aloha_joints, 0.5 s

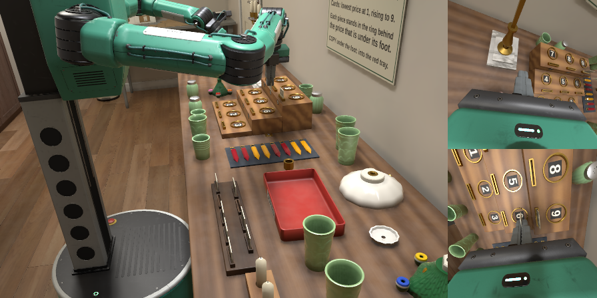R joints 80 22 -81 91 84 -88 -21, 604 -15 925, 0 14 -99, 100 -1 -1, 1. L joints 84 83 -95 125 -122 41 -123, 562 356 945, 66 -26 -70, -8 -96 27, 0. Torso joints 601. Base. Camera 304 -1229 1313, 9 89 -46, 99 -14 -6
[1.458, 1.443, -1.655, 2.187, -2.124, 0.712, -2.140, 0.00, 1.400, 0.378, -1.408, 1.585, 1.465, -1.542, -0.373, 0.01, 0.601, 0.000, 0.000, 0.000]

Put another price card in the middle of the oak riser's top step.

[1.460, 1.442, -1.654, 2.189, -2.122, 0.714, -2.140, 0.00, 1.415, 0.133, -1.418, 1.287, 1.452, -1.497, -0.427, 0.00, 0.600, 0.000, 0.000, 0.000]
